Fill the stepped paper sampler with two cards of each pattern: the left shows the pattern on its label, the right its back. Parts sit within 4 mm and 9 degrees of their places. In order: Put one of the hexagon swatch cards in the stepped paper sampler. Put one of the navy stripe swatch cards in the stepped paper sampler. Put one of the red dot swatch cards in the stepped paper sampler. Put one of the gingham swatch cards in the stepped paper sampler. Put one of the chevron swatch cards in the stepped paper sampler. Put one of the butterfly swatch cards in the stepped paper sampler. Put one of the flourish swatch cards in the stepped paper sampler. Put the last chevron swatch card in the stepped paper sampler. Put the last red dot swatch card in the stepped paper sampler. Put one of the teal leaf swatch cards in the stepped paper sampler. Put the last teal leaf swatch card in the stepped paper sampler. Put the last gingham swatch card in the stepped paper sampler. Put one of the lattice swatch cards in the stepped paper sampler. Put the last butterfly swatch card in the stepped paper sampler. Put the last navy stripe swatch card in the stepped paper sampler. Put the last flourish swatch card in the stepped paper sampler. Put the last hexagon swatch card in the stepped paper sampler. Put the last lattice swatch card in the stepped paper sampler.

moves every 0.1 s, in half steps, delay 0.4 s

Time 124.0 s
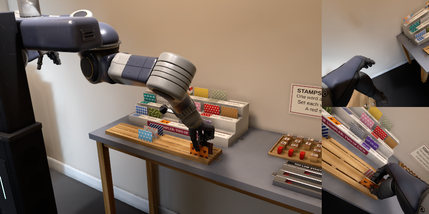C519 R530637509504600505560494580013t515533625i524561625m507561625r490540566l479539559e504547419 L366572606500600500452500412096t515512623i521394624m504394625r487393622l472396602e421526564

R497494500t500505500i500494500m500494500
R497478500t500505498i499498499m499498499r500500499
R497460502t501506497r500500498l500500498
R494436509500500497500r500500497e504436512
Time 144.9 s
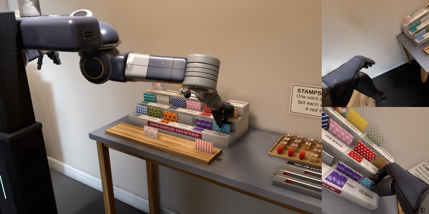C519 R557632547512598514561481577000t515540625i523554626m506555625r490541561l479540555e524553448 L366571606500600500452500412096t515512623i521394624m504394625r487393622l472396602e421525564

hold
R497500500
R497502500
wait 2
R496500498t500503499
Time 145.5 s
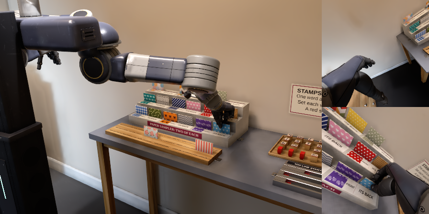C519 R557632547512598515561481577000t515540624i523554626m506555625r490541561l479540555e524553448 L366571606500600500452500412096t515512623i521394624m504394625r487393622l472396602e421525564

Rt500501500i500499500m500499500
R498500497t500499500i500501500m500501500
R495494496t500498500i500502500m500502500
R495476496t500497500i500504500m500504500
R494456495t500495500i500504500m500504500e502450503 Le500502500
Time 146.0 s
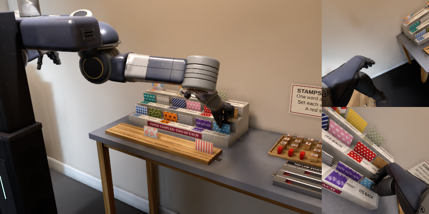C519 R557632547512598515561481577000t514540624i523554626m506555625r490541561l479540555e524554448 L366571606500600500452500412096t515512623i521394624m504394625r487393622l472396602e421525564

R482456479497498502500t500494500i500505500m500504500r500500502l500500502e496442491
R468468459495498504500i500503500r500499503e487448475
R456484440494500505500t501498500m500501500
R447496430494498505500r500500502l500500502
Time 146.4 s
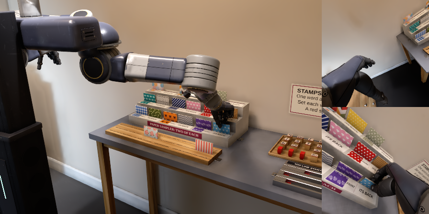C519 R556630546512598515561481577004t514538625i524557626m506557625r490541561l479540555e523552447 L366572606500600500452500412096t515512623i521394624m504394625r487393622l472396602e421525564

R444508427495498506500r500500502
R445514428495498506500
R451520437494498505500l500500501
R461522449494498505500r500500501
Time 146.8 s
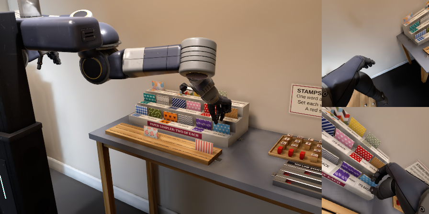C519 R551623538510599512561485578013t514533625i524561626m506561625r490540564l478540557e520541441 L366571606500600500452500412096t515512623i521394624m504394625r487393622l472396602e421525564

R471524464e487500485
R482522479497498502500l501499501e495502494
R490514490497500502500e501506502
hold
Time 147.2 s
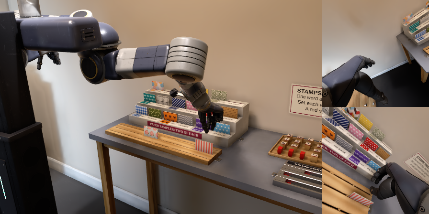C519 R539626522506599508560490579013t515533625i524561626m506561625r490540565l478540559e512540429 L366571606500600500452500412096t515512623i521394624m504394625r487393622l472396602e421525564

hold
hold
R497512500
R497526500
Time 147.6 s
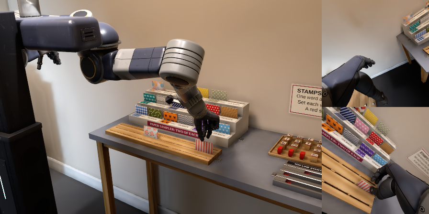C519 R535631517504600505560494580013t515533625i524561626m506561625r490540566l479539560e510541426 L366571606500600500452500412096t515512623i521394624m504394625r487393622l472396602e421525564

R499528498
R499520498
hold
hold
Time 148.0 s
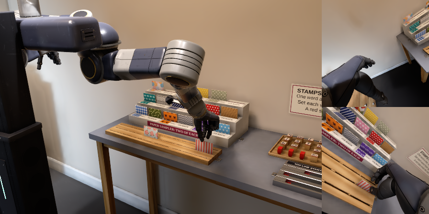C519 R535632517503600505560494580013t515533625i524561626m506561625r490540566l479539560e510542426 L366571606500600500452500412096t515512623i521394624m504394625r487393622l472396602e421525564

R497498500
Rt500506500i500494500m500495500
hold
Rt500506500i500493500m500494500
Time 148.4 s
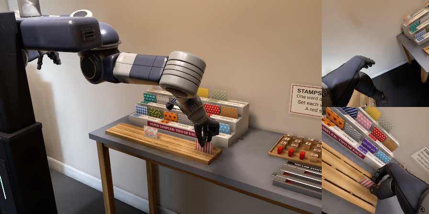C519 R535637517503600505560494580013t515533625i524561626m506561625r490540566l479539560e510547426 L366571606500600500452500412096t515512623i521394624m504394625r487393622l472396602e421525564

Rt500505500i500493500m500494500
R497488500t500505500m500494500
R497470500t500504498i499497498m500499498r500500499l500500499
R494450512500500497500t500506497m500500498r500500497l500500498
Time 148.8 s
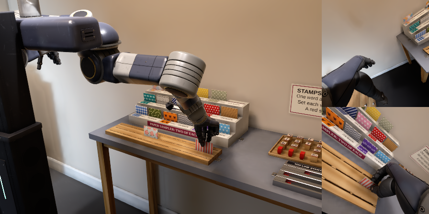C519 R535637517503600505560494580004t515538625i524556626m506557626r490540566l479539560e510548426 L366571606500600500452500412096t515512623i521394624m504394625r487393622l472396602e421525564

R488436534499500496500t501505498l500500497
R482432557499500496500r500500497
R479438573499500496500l500501498e537476555
R476446582499500496500e543482570
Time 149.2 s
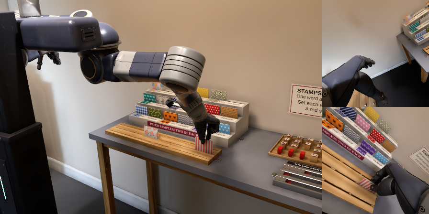C519 R535633517504600505560494580000t515539625i524552626m506554625r490540566l479539559e510545426 L366571606500600500452500412096t515512623i521394624m504394625r487393622l472396602e421525564

R475452588501500494500r500501498l500501499e544490577
R473456589
R473458589500500497500
R474460590501500494500
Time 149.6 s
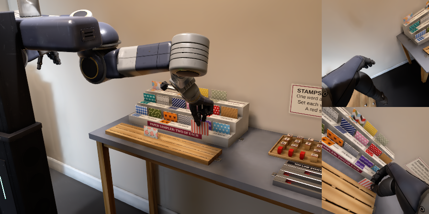C519 R532619530507600504560492580000t515540624i524553625m507555625r490540562l479540556e515538433 L366571606500600500452500412096t515512623i521394624m504394625r487393622l472396602e421525564

R473462592e523488602
R473464592500502497500
R474466593501502494500e511510601
R474468593501500494500e506528597
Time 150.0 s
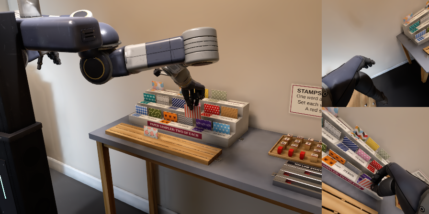C519 R527610550510599505559490580000t515540624i524553625m507555625r490541561l478540556e524536451 L366571606500600500452500412096t515512623i521394624m504394625r487393622l472396602e421525564

R474470593
R473472592500500497500
R473474592501500494500
R472474594501500494500e473496596
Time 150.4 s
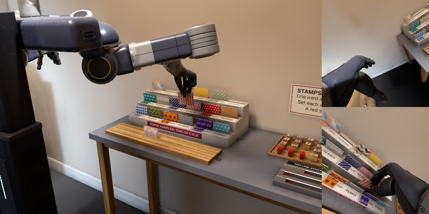C519 R521602571513599505560488579000t515540624i524553625m507555625r490541561l478540556e528535473 L366572606500600500452500412096t515512623i521394624m504394625r487393622l472396602e421525564

R473476596501500494500e465496598
R473480596501500494500e458500595
R472484594501500494500e453504589
R474488593501500494500e446508586
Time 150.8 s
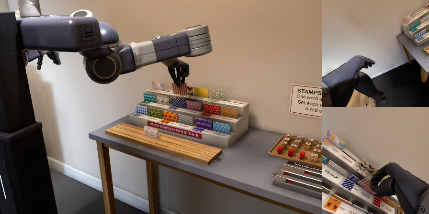C519 R516597592516599505559487579000t515540624i524553625m507555625r490541561l478540556e525537494 L366572606500600500452500412096t515512623i521394624m504394625r487393622l472396602e421525564

R474496593502500493500
R478510578i500499500l501500499
R485528551502500496500
R493538525
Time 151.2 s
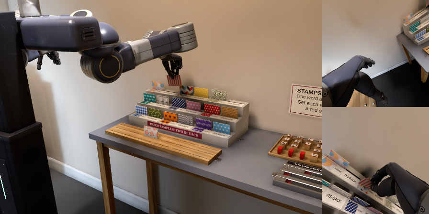C519 R510593613519598504559485579000t515540624i524553625m507555625r490541561l478540556e516537514 L366572606500600500452500412096t515512623i521394624m504394625r487393622l472396602e421525564

R500536507
R502524499
hold
hold
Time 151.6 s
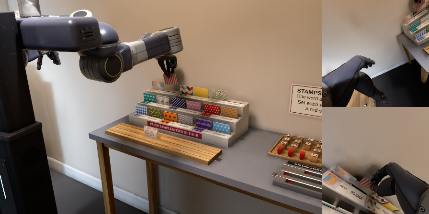C519 R506595628522597505559483579000t515540624i524554626m507555625r490541561l479540555e505541529 L366572606500600500452500412096t515512623i521394624m504394625r487393622l472396602e421525564

hold
hold
hold
R502498496
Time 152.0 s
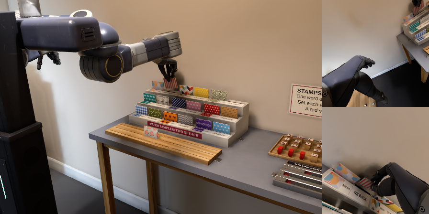C519 R506601629522597505559482579000t515540624i524554626m507555625r490541561l479540555e504545530 L366572606500600500452500412096t515512623i521394624m504394625r487393622l472396602e421525564

hold
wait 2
R498510497498504501500
R498522494500506503500e493508508
R496520491500504503500e496506505
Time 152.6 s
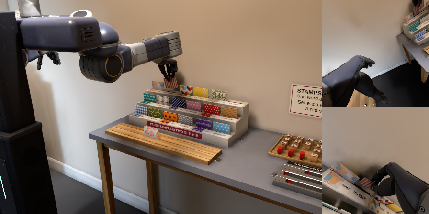C519 R506601629522597505559482579000t515540624i524554626m507555625r490541561l479540555e505545530 L366572606500600500452500412096t515512623i521394624m504394625r487393622l472396602e421525564

R494514492e498504501
R495510496502500503500
R496506501504500505500
R501506502506500508500
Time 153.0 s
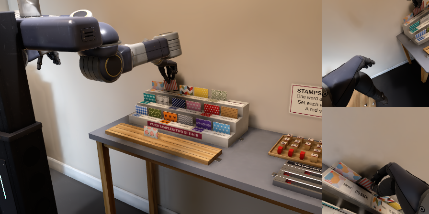C519 R506604628521598504561483578000t515540624i524554626m507555625r490541561l479540555e504545531 L366572606500600500452500412096t515512623i521394624m504394625r487393622l472396602e421525564

R506506498508498511500
R510508493509498513500
R509510491508498511500
R504506495506500505500
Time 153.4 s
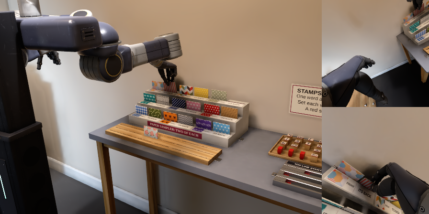C519 R505606628518598506562484577000t515540624i524554626m507555625r490541561l479540555e504546530 L366572606500600500452500412096t515512623i521394624m504394625r487393622l472396602e421525564

R500500497
R498500497500500500500
hold
R499498498t500503499m500499500
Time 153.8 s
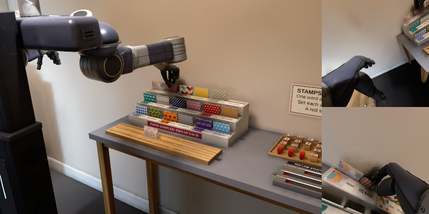C519 R507608628510599512562485577000t515540624i524554626m507555625r490541561l479540555e509549526 L366572606500600500452500412096t515512623i521394624m504394625r487393622l472396602e421525564

Rt500501500i500499500
R498498497t500499500i500501500m500501500
R496498495t500498500i500502500m500502500
R496494495t500496500i500504500m500504500
R498472494t500495500i500504500m500504500
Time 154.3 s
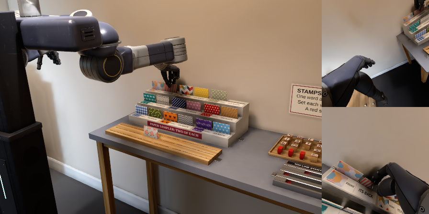C519 R507608628510599512562484577000t515540624i524554626m507555625r490541561l479540555e509549526 L366572606500600500452500412096t515512623i521394624m504394625r487393622l472396602e421525564

R496454488t500495500i500505500m500505500r500500502l500500502
R486460461498500501500m500502500r500500504e518470477
R475480432497498502500i500501500r500500504e531476460
R471502412l500500502e537490448
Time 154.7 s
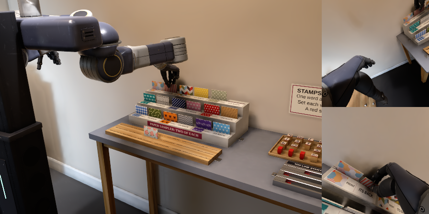C519 R506608627510599512562484577006t515537624i524558626m507558625r490541561l479540555e509549525 L366572606500600500452500412096t515512623i521394624m504394625r487393622l472396602e421525564

R468518402497498502500r500500502e534494448
R467528400e531498448
R465530402497500502500l500499501e528508450
R465536402495500504500e523512454
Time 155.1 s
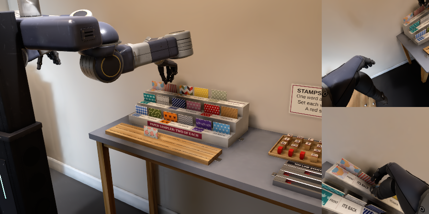C519 R503601617509599511562485577013t515533624i524561626m507561625r490541564l479540557e514543520 L366572606500600500452500412096t515512623i521394624m504394625r487393622l472396602e421525564

R467538403495498504500e518512457
R466540406l500500501e518516457
R466542406497498502500e513520463
R467546408e512524466
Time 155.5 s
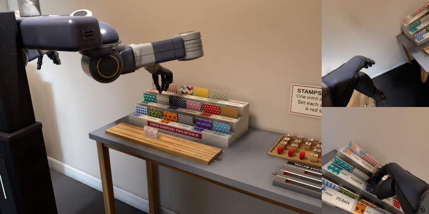C519 R496607596507599510561488578013t515533624i524561626m507561625r490540566l479540559e521543508 L366572606500600500452500412096t515512623i521394624m504394625r487393622l472396602e421525564

R470548411496498501500e508526470
R471550420494498502500e506532474
R475548432e505534476
R482542451498500501500e502528486
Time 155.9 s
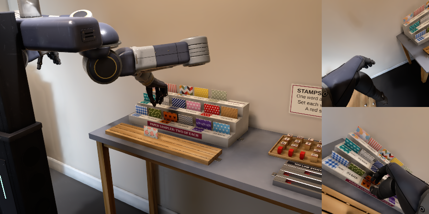C519 R489616575506600508560490579013t515533624i524561626m507561625r490540566l478539559e525546498 L366571606500600500452500412096t515512623i521394624m504394625r487393622l472396602e421525564

R489536471498500501500e500524493
R493520488e498510501
Re500504500
hold
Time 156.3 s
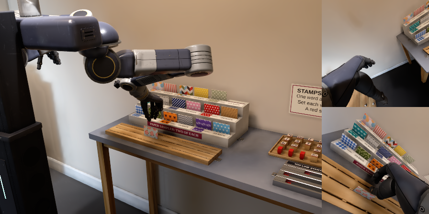C519 R484627558505600506560493580013t515533624i524561626m507561625r490540566l478539560e527553492 L366572606500600500452500412096t515512623i521394624m504394625r487393622l472396602e421525564

hold
R500514500
R500530500
R500530500
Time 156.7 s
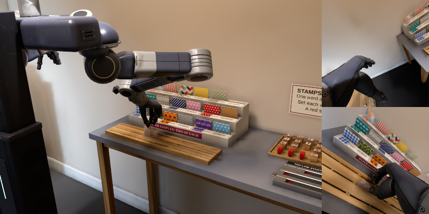C519 R483631556504600505560493580013t515533624i524561626m507561625r490540566l478539560e527556491 L366572606500600500452500412096t515512623i521394624m504394625r487393622l472396602e421525564

R497520500
Re499502506
hold
R499498498
